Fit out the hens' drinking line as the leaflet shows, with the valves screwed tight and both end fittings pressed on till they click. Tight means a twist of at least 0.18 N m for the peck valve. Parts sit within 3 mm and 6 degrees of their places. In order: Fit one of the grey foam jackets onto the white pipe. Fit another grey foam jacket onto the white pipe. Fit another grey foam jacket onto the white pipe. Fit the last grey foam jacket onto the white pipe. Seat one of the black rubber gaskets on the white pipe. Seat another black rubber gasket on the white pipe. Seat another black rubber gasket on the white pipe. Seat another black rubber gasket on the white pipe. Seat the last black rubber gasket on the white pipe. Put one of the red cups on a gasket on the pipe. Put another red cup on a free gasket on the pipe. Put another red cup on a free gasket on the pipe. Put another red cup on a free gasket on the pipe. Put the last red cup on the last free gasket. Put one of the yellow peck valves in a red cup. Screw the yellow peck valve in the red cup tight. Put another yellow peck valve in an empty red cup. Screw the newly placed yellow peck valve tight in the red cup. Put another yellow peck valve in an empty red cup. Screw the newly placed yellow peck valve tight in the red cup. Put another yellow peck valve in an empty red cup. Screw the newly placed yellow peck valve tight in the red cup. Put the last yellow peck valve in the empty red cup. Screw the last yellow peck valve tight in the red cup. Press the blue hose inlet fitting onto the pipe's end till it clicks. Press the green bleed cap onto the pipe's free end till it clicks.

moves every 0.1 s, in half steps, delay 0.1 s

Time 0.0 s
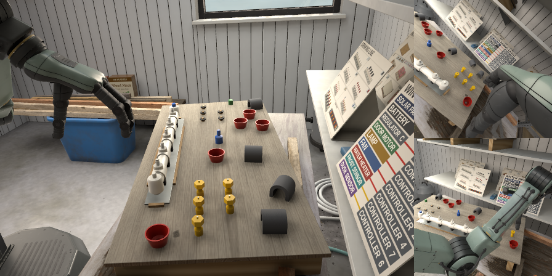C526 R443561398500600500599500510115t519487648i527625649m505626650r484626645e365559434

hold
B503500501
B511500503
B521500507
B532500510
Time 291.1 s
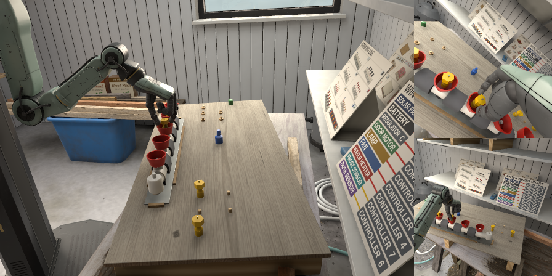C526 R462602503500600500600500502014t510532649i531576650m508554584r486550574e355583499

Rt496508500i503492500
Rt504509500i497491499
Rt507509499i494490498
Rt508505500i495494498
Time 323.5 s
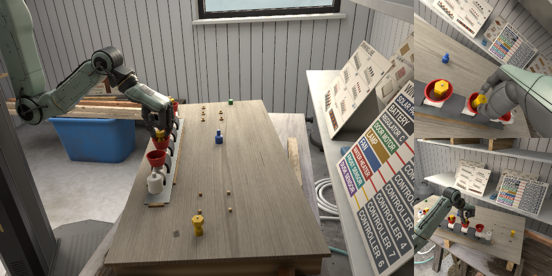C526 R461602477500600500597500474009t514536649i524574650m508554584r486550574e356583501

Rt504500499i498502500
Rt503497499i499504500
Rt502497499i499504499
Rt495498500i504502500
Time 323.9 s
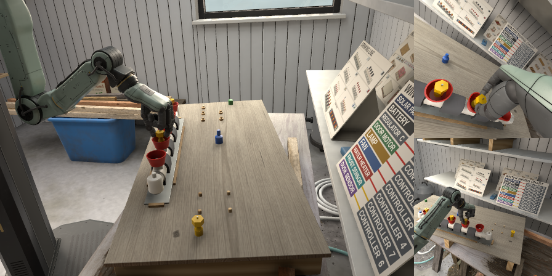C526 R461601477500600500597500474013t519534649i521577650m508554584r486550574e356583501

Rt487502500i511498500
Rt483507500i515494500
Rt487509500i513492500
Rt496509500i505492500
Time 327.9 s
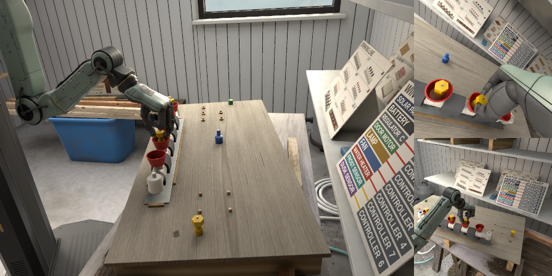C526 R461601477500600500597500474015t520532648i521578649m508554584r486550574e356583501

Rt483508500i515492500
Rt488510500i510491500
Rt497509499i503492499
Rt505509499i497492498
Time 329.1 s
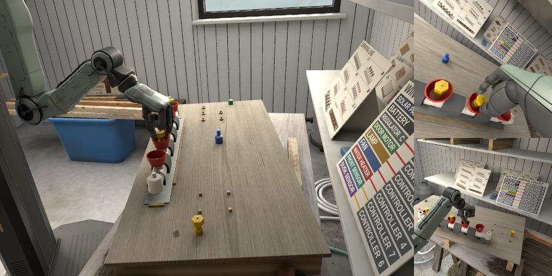C526 R461602477500600500597500474005t508539649i530572650m508554584r486550574e356583501

Rt512508498i495493498
Rt510510498
Rt505500500i498501500
Rt504497499i499504499
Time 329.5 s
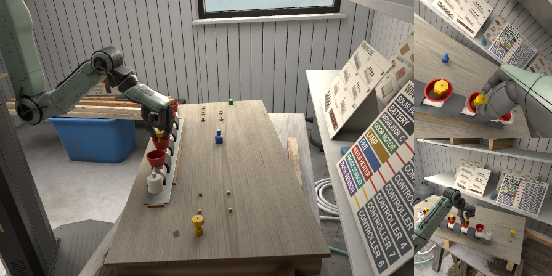C526 R461602477500600499597500474011t517535649i521575650m508554584r486550574e356583501

Ri499504499
Rt496498500i503503500
Rt488501500i510499500
Rt483506500i515494500
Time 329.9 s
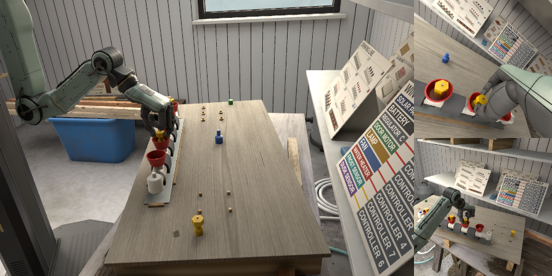C526 R461602477500600499597500474016t519532648i521579649m508554584r486550574e356583501

Rt486509500i514491500
Rt494509500i506492500
Rt502509500i498492499
Rt507510499i494491498
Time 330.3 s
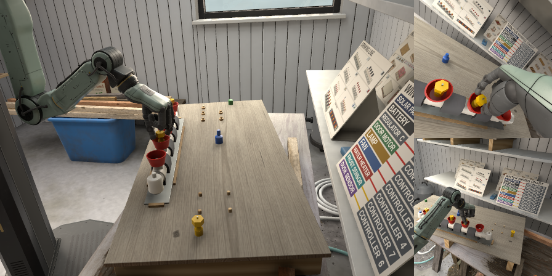C526 R461602477500600499597500474004t501540649i538571650m508554584r486550574e356583501

Rt509506500
hold
Rt509504499i496495498
Rt510504499i495496498
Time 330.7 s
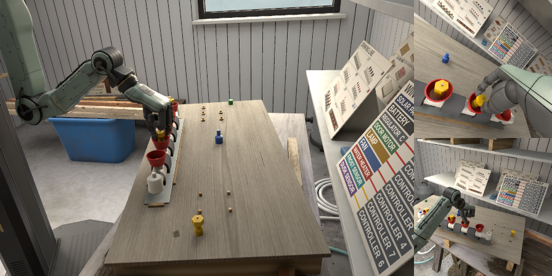C526 R461602477500600499597500474000t505542649i535568650m508554584r486550574e356583501

Rt511504498i494496497
Rt512505498i493496497
Rt512506498i493495497
Rt512508498i494494498
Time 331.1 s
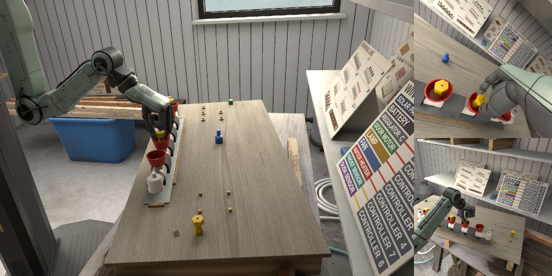C526 R461602477500600500597500474006t510538648i529572650m508554584r486550574e356583501

Rt511509498i496492498
Rt506501500i497500500
Rt504499500i498502500
Rt503497499i499504499
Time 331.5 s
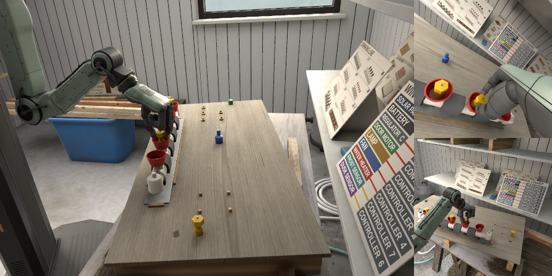C526 R461602477500600500597500474011t518534649i521575650m508554584r486550574e356583501

Rt499497499i501503499
Rt492499500i508501500
Rt485504500i514496500
Rt484509500i515492500
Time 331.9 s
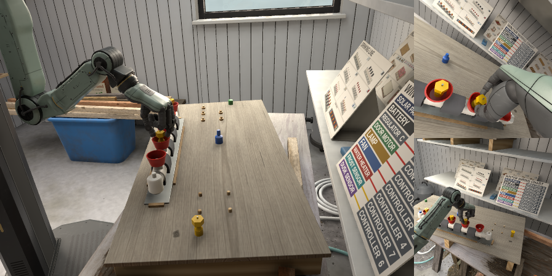C526 R461602477500600499597500474016t517531648i524579649m508554584r486550574e356583501

Rt490510500i509491500
Rt499509500i501492500
Rt506509499i496491498
Rt508509499i494491498
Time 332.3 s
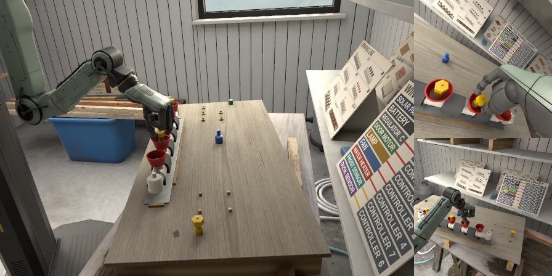C526 R461602477500600499597500474001t502542649i538569650m508554584r486550574e356583501

Rt508505500i495495498
Rt508504500
Rt509504499i495496497
Rt510504499i494496498
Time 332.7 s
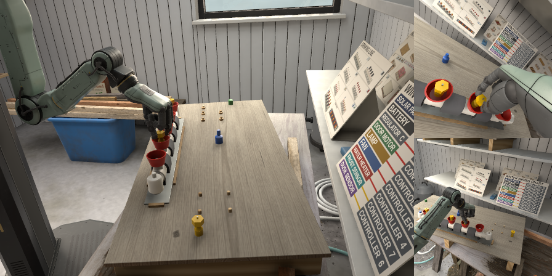C526 R461602477500600500597500474000t505542649i534568650m508554584r486550574e356583501

Rt511504498i493496497
Rt512506498i493495498
Rt512507498i494494498
Rt512509498i496493498
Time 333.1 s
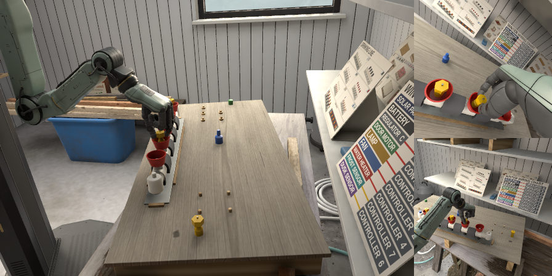C526 R461602477500600499597500474008t511537649i526573650m508554584r486550574e356583501

hold
Rt505500499i498501499
Rt503497499i499504499
Rt501497499
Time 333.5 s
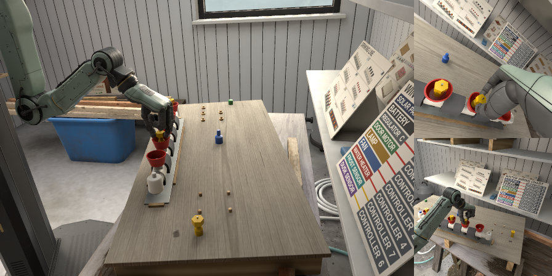C526 R461602477500600500597500474011t519534649i521575650m508554584r486550574e356583501

Rt495498500i505502500
Rt487502500i511498500
Rt484507500i515494500
Rt486509500i512492500
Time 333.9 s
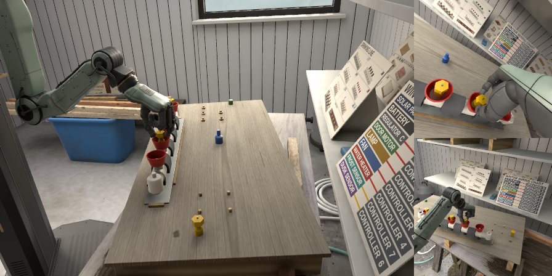C526 R461602477500600499597500474015t514532649i527578649m508554584r486550574e356583501

Rt495509500i505492500
Rt504510500i498491499
Rt508510499i494490498
Rt509506500i495494499
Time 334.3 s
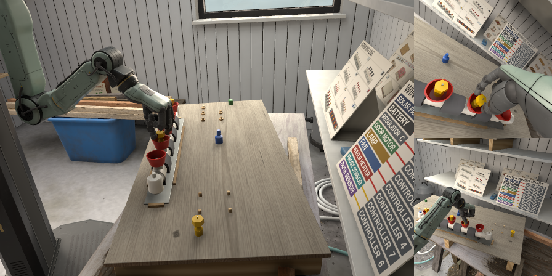C526 R461602477500600499597500474000t503543649i537568649m508554584r486550574e356583501

hold
Rt509504500i496496498
Rt510504499i495496497
Rt511504498i493496497
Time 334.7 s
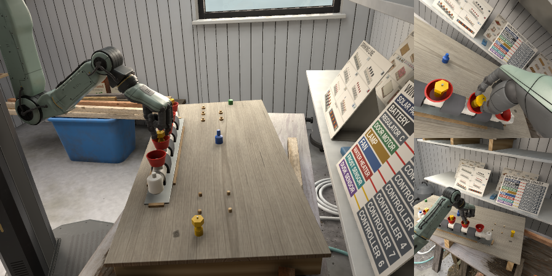C526 R461602477500600500597500474000t505542649i534568650m508554584r486550574e356583501

Rt512505498i492496497
Rt513506498i493495498
Rt512508498i494493498
Rt510509498
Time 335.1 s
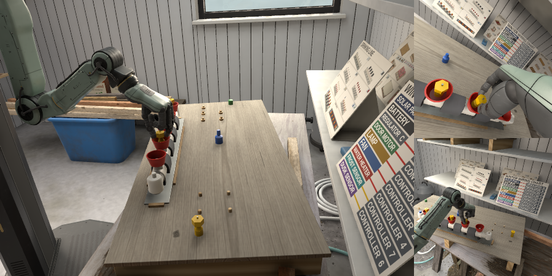C526 R461602477500600500597500474009t513536649i525574650m508554584r486550574e356583501

Rt506501499i498500499
Rt503498499i499503499
Rt502497499i499504499
Rt497498500i502503500
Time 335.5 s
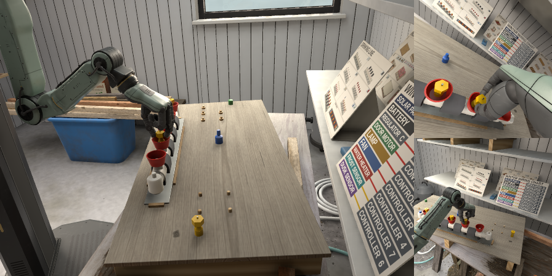C526 R461602477500600500597500474013t520533649i521576650m508554584r486550574e356583501

R500500500t490501500i509500500
Rt485505500i515495500
Rt485509500i514491500
Rt492509500i508492500
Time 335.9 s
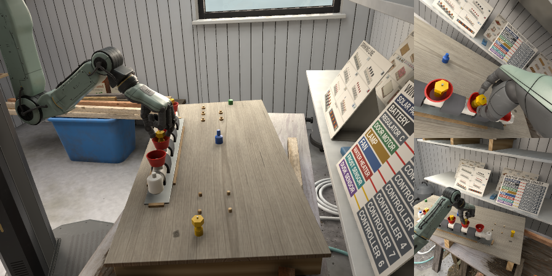C526 R461602477500600499597500474013t510533649i531577649m508554584r486550574e356583501

Rt500509499i500492499
Rt506509499i495491498
Rt508509499i494491498
Rt508505500i496495499
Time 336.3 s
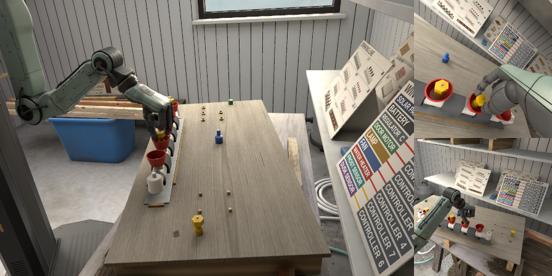C526 R461602477500600499597500474000t503543648i536567649m508554584r486550574e356583501

Rt509504500i496495498
Rt510504500i495496498
Rt511504499i494496498
Rt512505498i493496497
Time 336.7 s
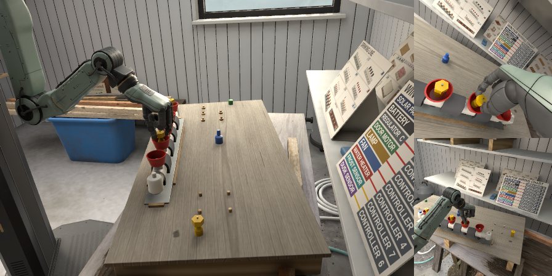C526 R461602477500600500597500474001t506541649i533569650m508554584r486550574e356583501

Rt513506498i493495497
Rt512507498i493494497
Rt511509498
Rt509510497i498492498
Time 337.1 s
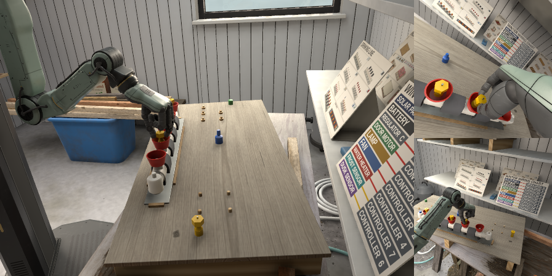C526 R461602477500600500597500474010t514535649i524574650m508554584r486550574e356583501

Rt505499499i499502500
Rt503497499i499504500
Rt500497500i500504500
Rt493499500i506501500
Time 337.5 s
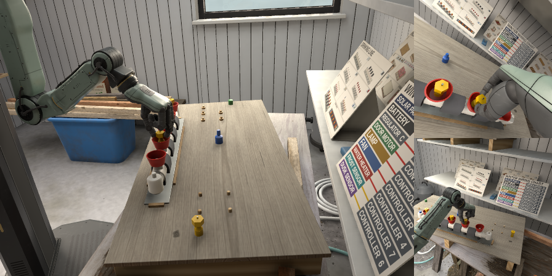C526 R461602477500600500597500474013t520533648i521577650m508554584r486550574e356583501

Rt486503500i513497500
Rt484508500i515492500
Rt489510500i511491500
Rt497509500i503492499
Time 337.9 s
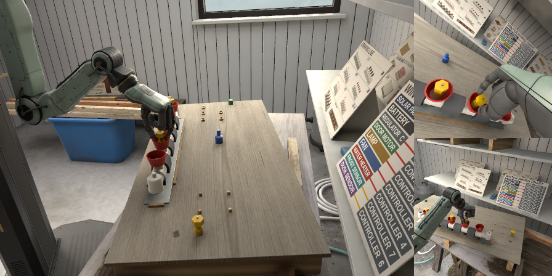C526 R461602477500600499597500474011t506535649i534575650m508554584r486550574e356583501

Rt504509499i496492498
Rt508509499i494491497
Rt508505500i495494499
Rt508504500i496495499
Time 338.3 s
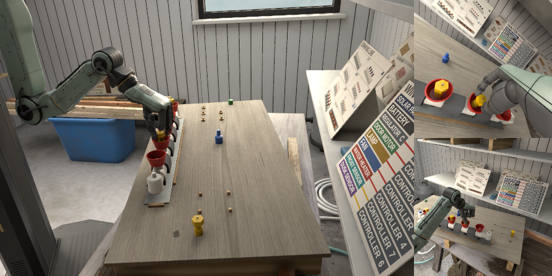C526 R461602477500600500597500474000t504543648i536567649m508554584r486550574e356583501

Rt509504500i495496498
R500502500t510504499i495496497
Rt512505498i494496497
Rt512505498i493495497
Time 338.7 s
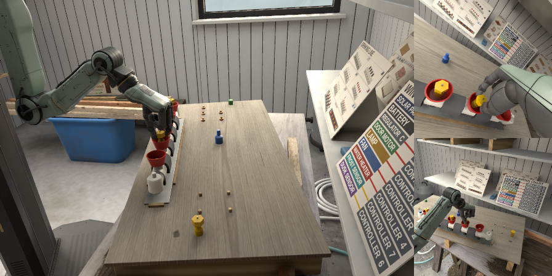C526 R461602477500600500597500474003t506540649i532570650m508554584r486550574e356583501

Rt512506498i493494498
Rt512508498i495493498
Ri497492498
Rt506501500i498501500
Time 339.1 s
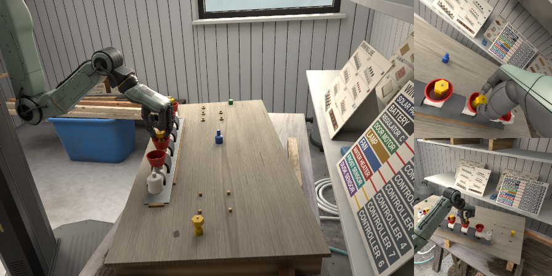C526 R461602477500600499597500474010t515535649i523574650m508554584r486550574e356583501

Rt504498499i499504499
Rt502497499i499504499
Rt496498500i503502500
Rt488501500i510499500
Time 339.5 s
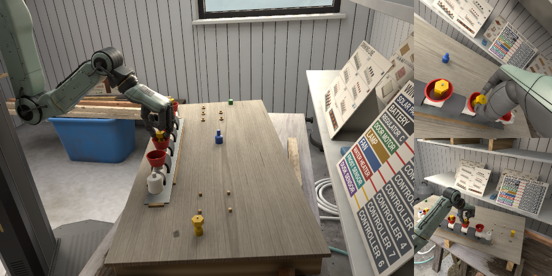C526 R461602477500600500597500474014t520533648i521578649m508554584r486550574e356583501

Rt484506500i515494500
Rt486509500i514491500
Rt494509500i507492500
Rt502509500i499492499
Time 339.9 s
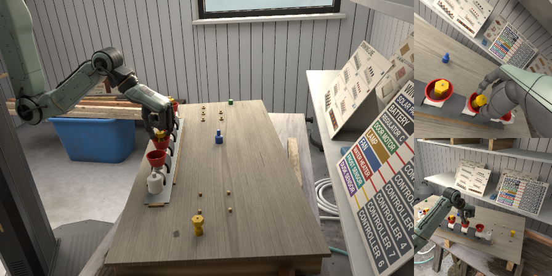C526 R461602477500600499597500474008t503537649i536573650m508554584r486550574e356583501

Rt507510499i494491498
Rt509506500
Ri496495498
Rt509504499i496495498
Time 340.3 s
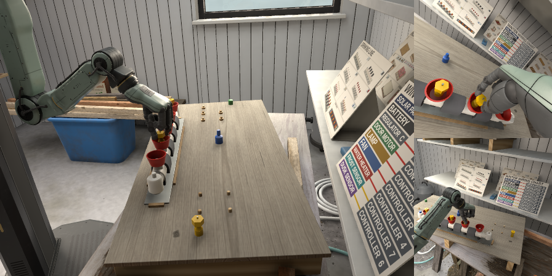C526 R461602477500600500597500474000t504543649i535567650m508554584r486550574e356583501

Rt510504499i495496498
Rt511504498i494496497
Rt512505498i493496497
Rt512506498i492495497
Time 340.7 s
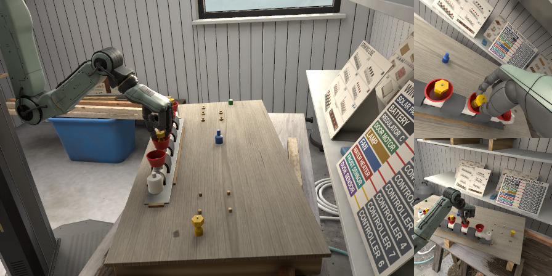C526 R461602477500600500597500474004t508539649i532571650m508554584r486550574e356583501

Rt512508498i493494498
Rt511509498
Rt506501499i498500500
Rt504499499i499502500
